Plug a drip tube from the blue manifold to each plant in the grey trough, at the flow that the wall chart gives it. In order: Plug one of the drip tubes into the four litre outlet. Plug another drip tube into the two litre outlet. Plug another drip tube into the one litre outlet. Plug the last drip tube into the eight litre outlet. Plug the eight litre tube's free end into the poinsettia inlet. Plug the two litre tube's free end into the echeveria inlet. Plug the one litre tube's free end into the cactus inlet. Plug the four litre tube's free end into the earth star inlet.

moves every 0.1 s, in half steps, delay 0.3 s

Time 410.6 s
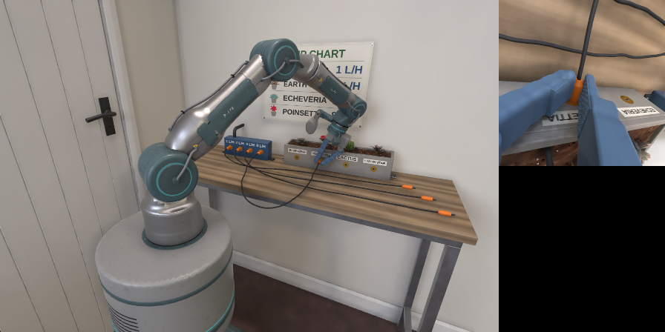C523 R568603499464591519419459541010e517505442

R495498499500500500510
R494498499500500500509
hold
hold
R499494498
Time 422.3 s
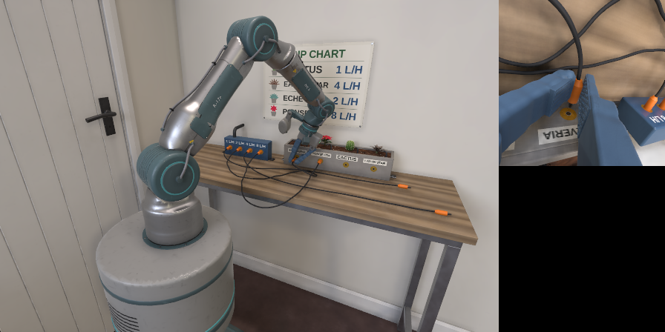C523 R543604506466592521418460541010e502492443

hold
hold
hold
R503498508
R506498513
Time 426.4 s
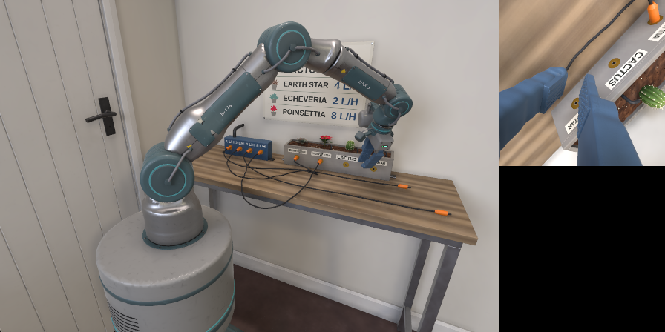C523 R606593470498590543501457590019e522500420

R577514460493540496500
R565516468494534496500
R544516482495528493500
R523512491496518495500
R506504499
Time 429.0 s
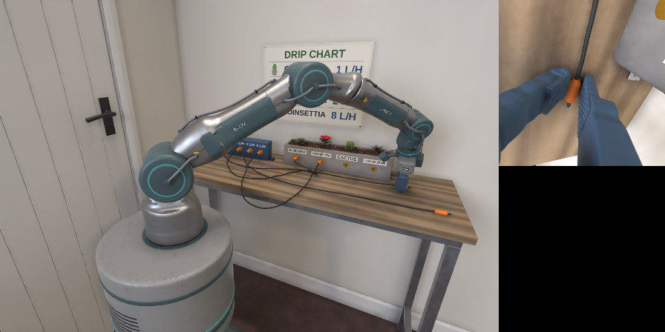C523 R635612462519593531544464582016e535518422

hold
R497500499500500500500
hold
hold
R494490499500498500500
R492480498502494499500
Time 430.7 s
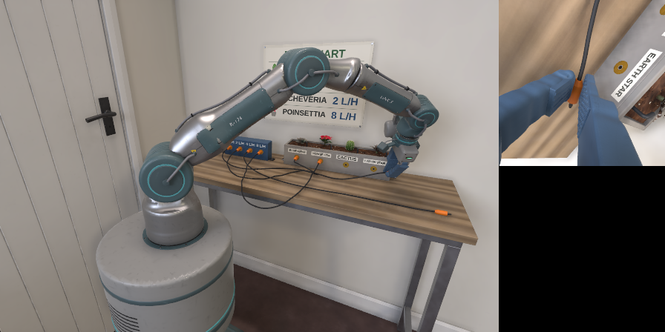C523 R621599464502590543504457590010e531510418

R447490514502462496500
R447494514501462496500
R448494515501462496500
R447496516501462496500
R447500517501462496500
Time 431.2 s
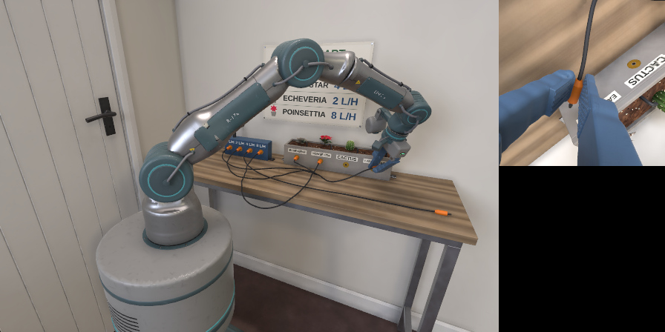C523 R607596467488589544470455584010e526505420

R448504518499462497500
R452506518499464497500
R454512521499464497500
R456516523498462496500
R464522525497462497500
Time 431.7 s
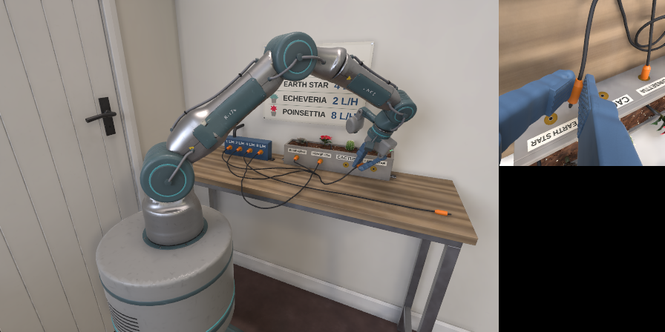C523 R595596471479589539444456570010e524503422

R474526525496464499500
R486524518497470500500
R493516511497476500500
R498506504
hold
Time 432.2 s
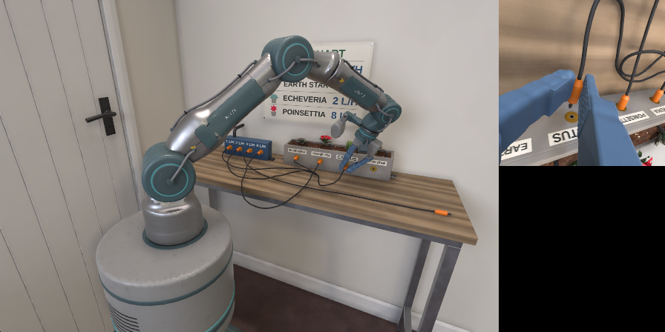C523 R585603478469591528422459547010e524506430

hold
hold
hold
R503496508498498501500
R507494519496498500500
R509496525494498502500
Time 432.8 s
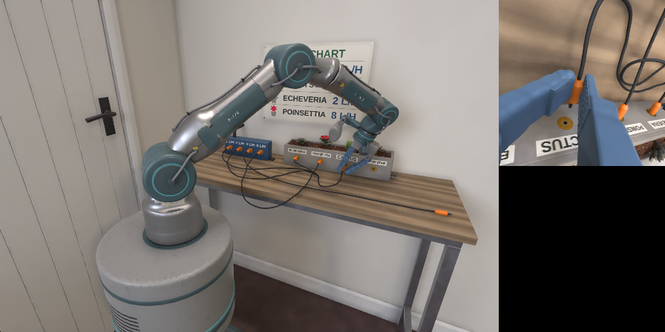C523 R585604479467591524418459541010e525508431

R508496524495498503500
R508496516
R506496513
R502496511
R502496511
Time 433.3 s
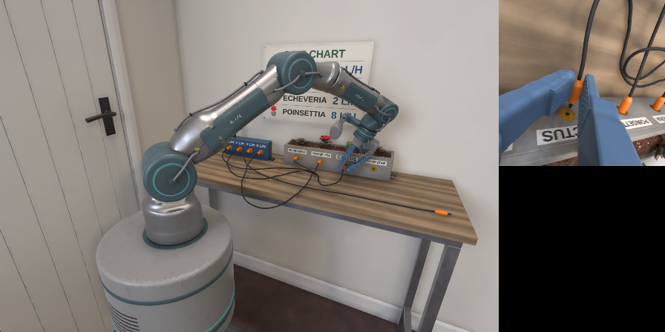C523 R587604483465591520418459541010e527513435

hold
hold
hold
R501498509
R504498514
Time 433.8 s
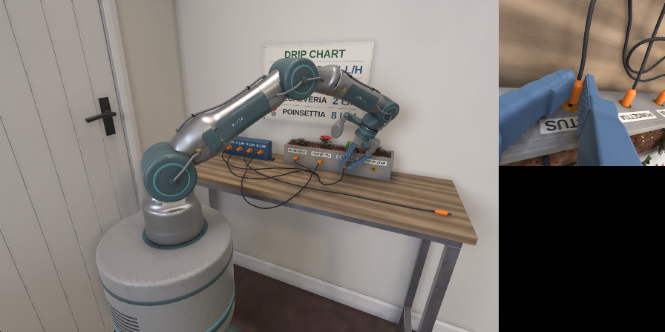C523 R589604486464591520419459541010e529516436

R506498517
R506498517
R505498516
R501498509
R498498504
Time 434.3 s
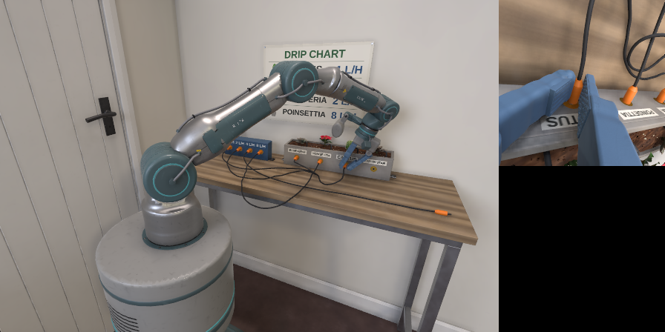C523 R590604487464591520419459541010e530518437

R496498498
R495498496
hold
hold
R495498499500500500510
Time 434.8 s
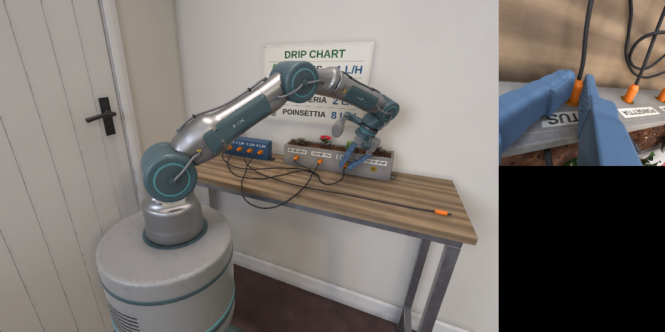C523 R590604488465591520418459541010e529518438

R495498499500500500508
hold
R496496498
R498494497
R499486498
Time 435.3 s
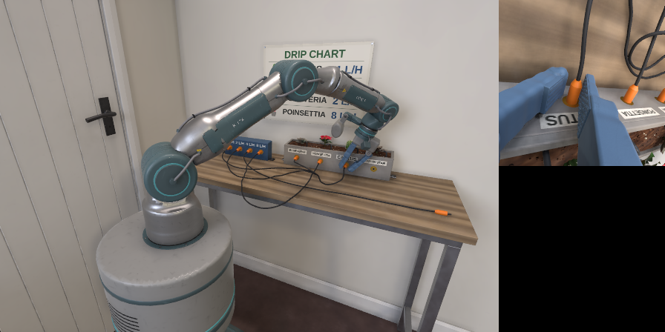C523 R590604488465591520418459541019e529517437

R500478496
R506468480500506500500
R514466461502516499500
R523468446503526501500
R529472439504534502500
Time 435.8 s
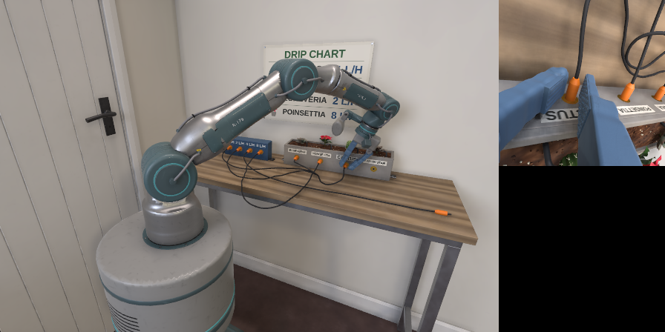C523 R590600486465591521419459542019e529516436

R536478435504538502500
R536482434504540502500
R538484436503540503500
R539486436502540504500
R541490434500540503500
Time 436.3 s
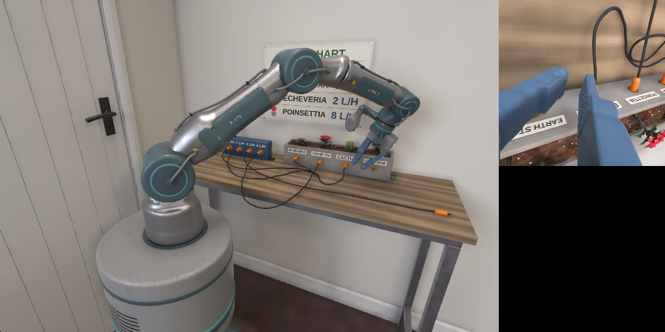C523 R598595472471590532433457560019e529511427

R540490433501540503500
R540492433499540502500
R542492433498540504500
R542494434497540503500
R543496433497540503500
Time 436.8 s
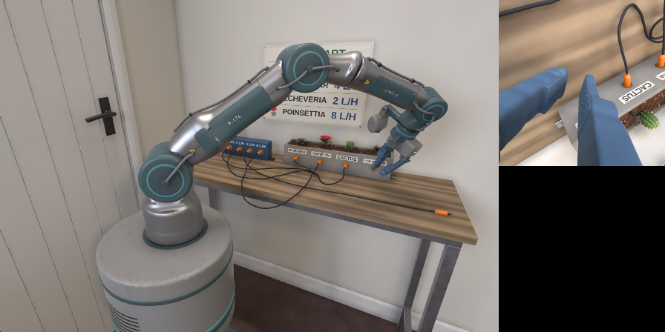C523 R610592454482589542463454581019e530509413

R542498433496540501500
R543500433494540501500
R544500434494540500500
R545502433494540498500
R545502434494540499500
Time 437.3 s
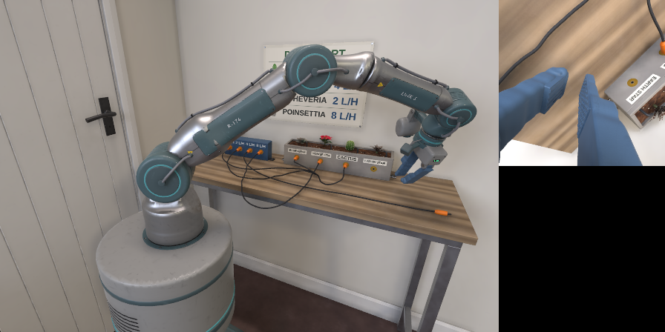C523 R620592438494590544492456589019e532510406

R544504434493540497500
R545510436493540496500
R544514440493538496500
R534518459494532496500
R521516479496524495500
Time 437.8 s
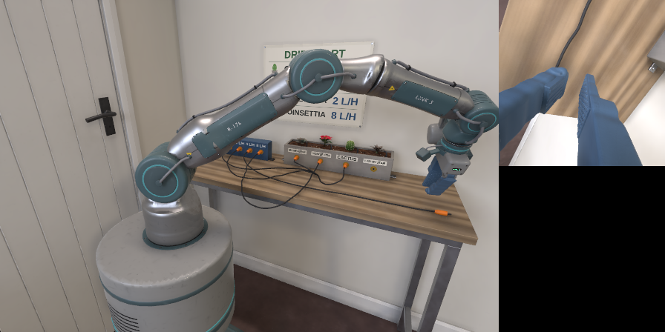C523 R632594422509592538525461589019e534512400

R508508494497514495500
hold
hold
hold
R494514506498498501500
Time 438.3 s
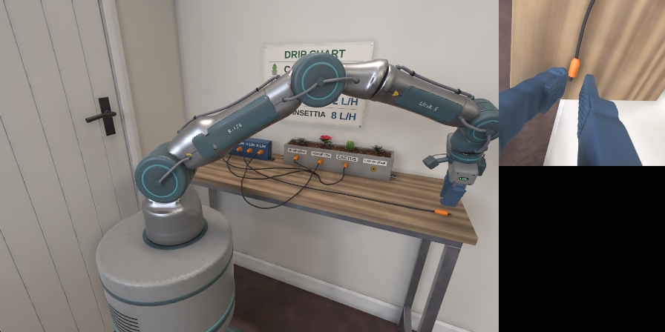C523 R639598414519593532542463583019e535514398

R493532511
R495550519500496500500
R498554520
R500546516
R502530511
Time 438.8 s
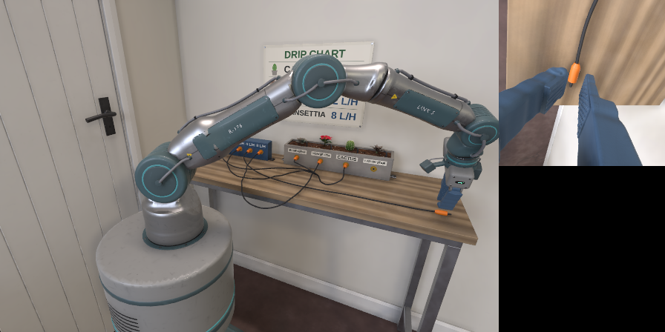C523 R639604416518593532541464583019e536515399

R501516506
R499510503
hold
R499506503500500500496
hold
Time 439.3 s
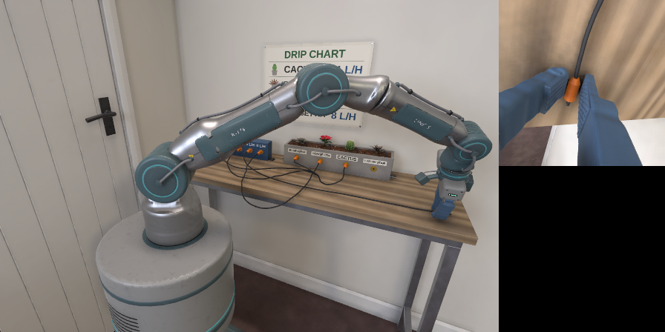C523 R639612419518593532541464584018e538519400

R498504501502500499484
hold
hold
hold
hold
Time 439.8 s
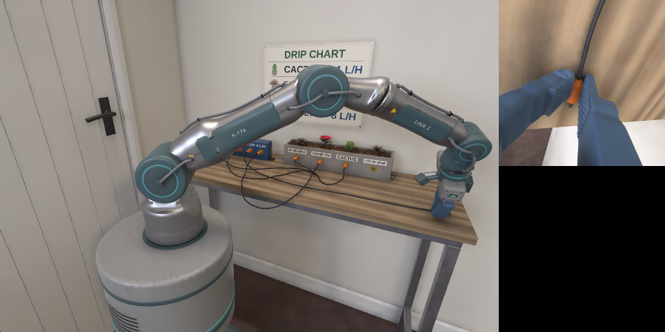C523 R639612419518593532541464584011e538520400

hold
R496488500500498500500
R491474501502494499500
R483458507503482498500
R476450514507472496500
R471454522507464496500
R467458530507462495500
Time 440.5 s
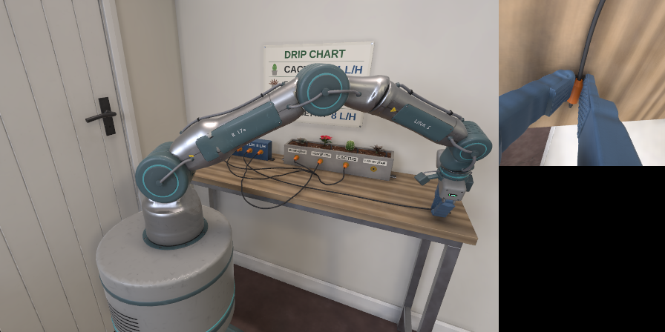C523 R639611419518593532539463584011e537518400

R465466537507462495500
R464472542507464494500
R465476543505464493500
R463480545503462493500
R462484544501462494500
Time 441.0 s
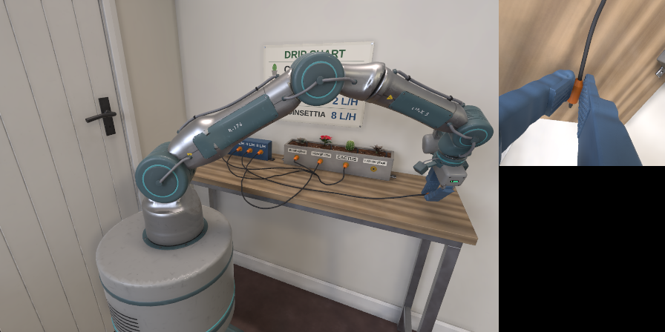C523 R631600427510590543508457590011e534512401

R463488543500464492500
R464490545498464492500
R465492547497464492500
R466496547495462493500
R466498547495462495500
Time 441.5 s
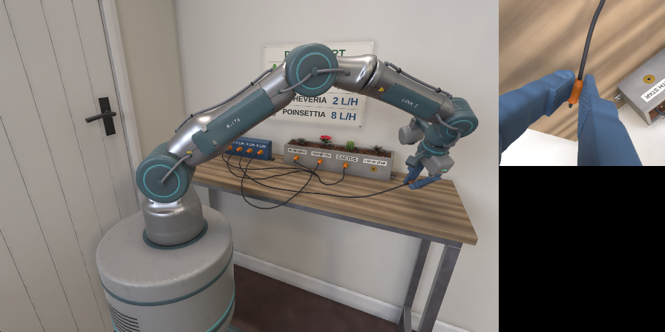C523 R623597437502589546479456587011e531509404

R468500547496464494500
R469502546493464495500
R469504545492464494500
R471508546491464495500
R473512547491464496500
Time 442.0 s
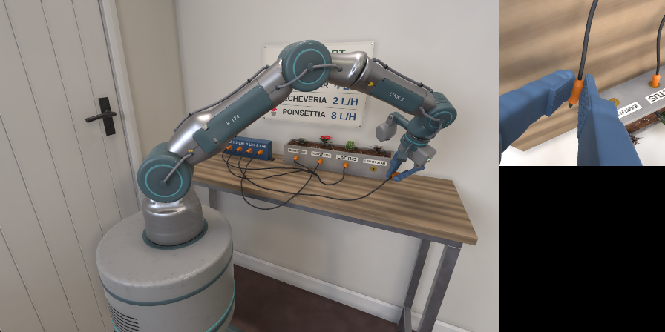C523 R615596450493591541446462575011e530508413

R477516546488464499500
R481520542486466498500
R486526538487468498500
R492522528490472498500
R497516517493478500500
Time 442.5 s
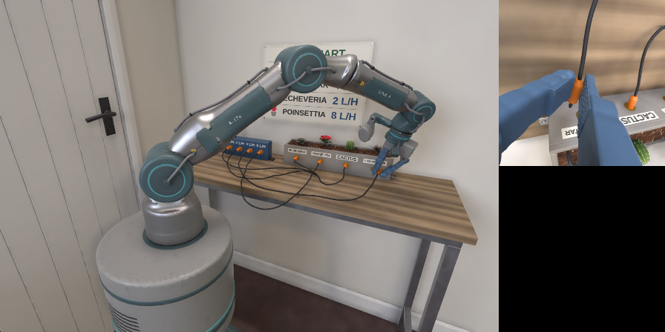C523 R609600462484595528423470557011e531512423

R499506506496488501500
hold
hold
hold
hold
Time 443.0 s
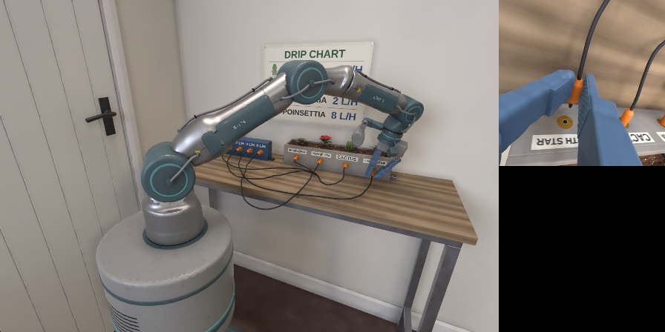C523 R608605468480596518414474543011e533518428

R502496511497500499500
R507494519494498501500
R510496524493498504500
R510496522493500504500
R507496517
R504496514
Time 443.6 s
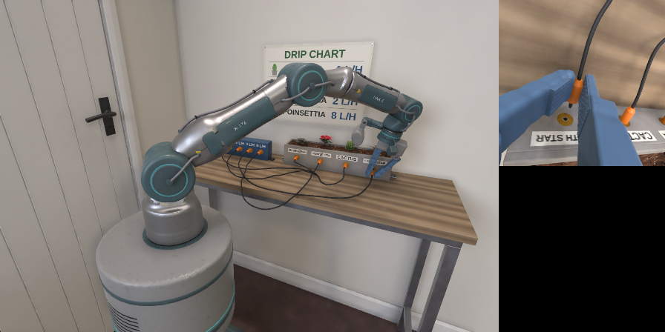C523 R609604470480597516413475543011e534520430

R502498511
R501496509
R500498507
hold
hold
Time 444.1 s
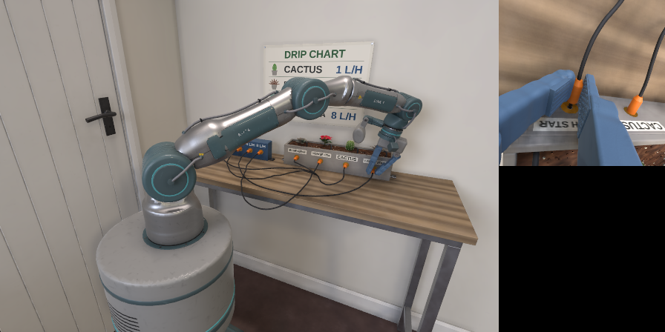C523 R611604474478597513414474544011e537529433

hold
R500498507
R504498514
R506498518
R504498519
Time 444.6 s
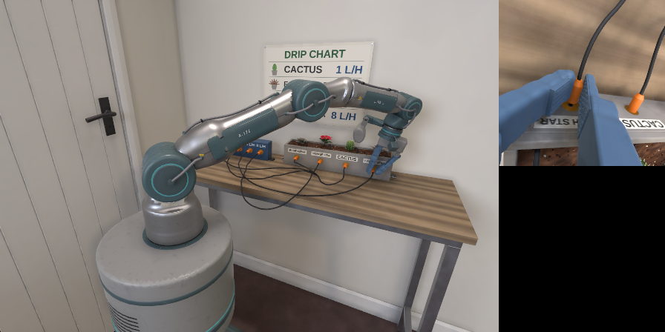C523 R612604475478597513414474544011e537530434

R504498514
hold
R498498504
R495498499
hold
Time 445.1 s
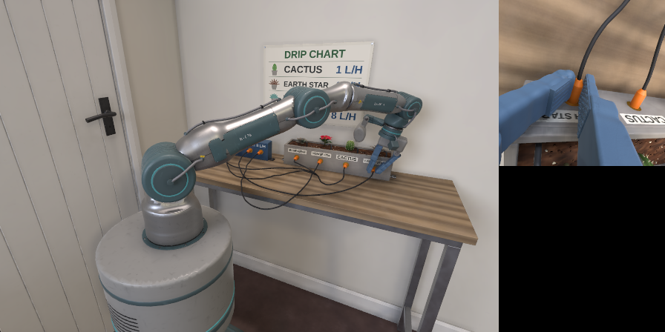C523 R613604476477597512414474544010e539535435

R495498499
hold
hold
R495498499500498500510
R495498499500498500508
hold
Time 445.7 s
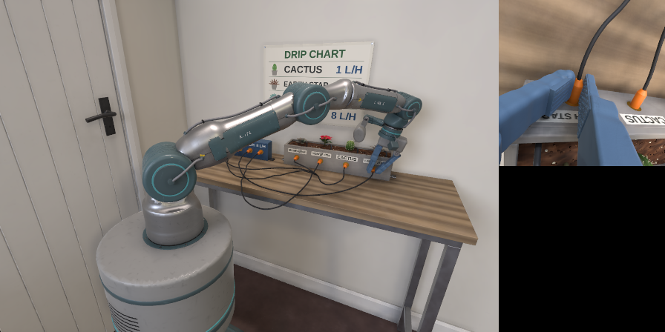C523 R613604476478597513414475544011e538532435

hold
R496490498
R495482498
R489464488502502499500
R480448470504502495500
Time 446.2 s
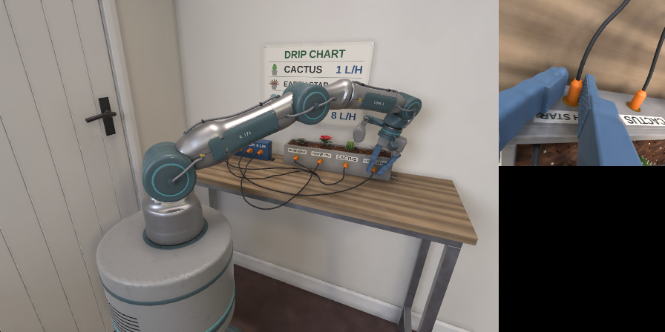C523 R612604476478597513414474543019e538532435

R464432454507502492500
R443430445509502488500
R426434444511504487529
R417440442513506486500
R417446442510506485500
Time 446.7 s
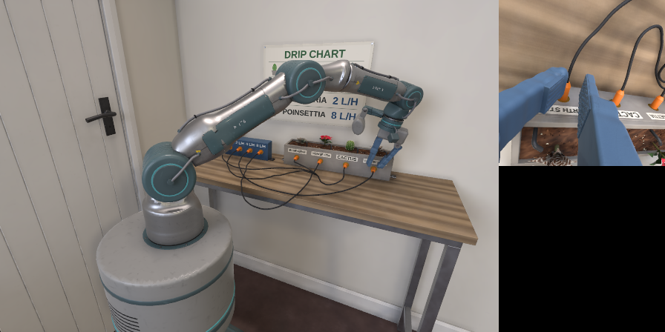C523 R607593470482597517413476544019e532517430

R419446444510504485500
R432452450509504488500
R454462460508502490500
R475478475506502494500
hold
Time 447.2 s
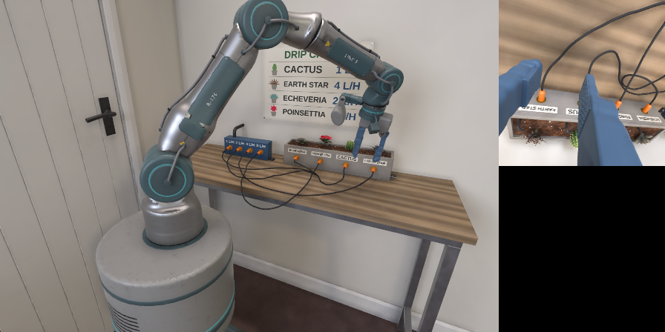C523 R587579455496596527412484545048e506485417

R496496498
hold
hold
hold
R497496499
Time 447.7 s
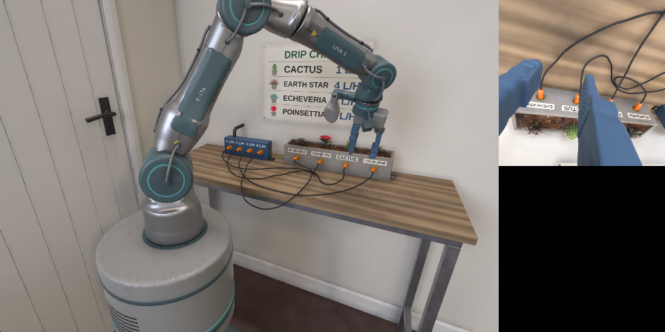C523 R583576451500595530412486546048e496479412

hold
hold
hold
hold
hold
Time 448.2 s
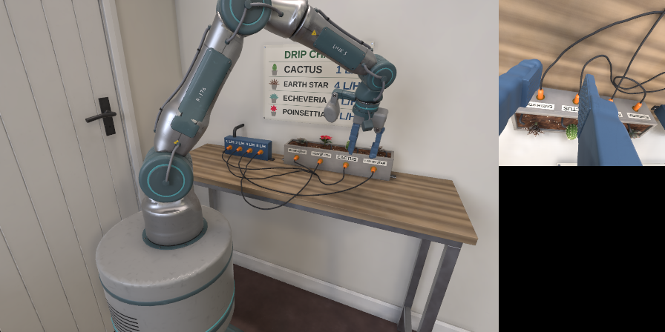C523 R583576451500595530412486546048e496479412

hold
hold
hold
hold
hold
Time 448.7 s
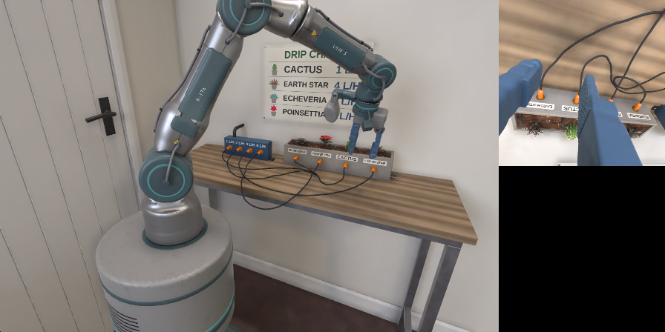C523 R583576451500595530412486546048e496479412

done
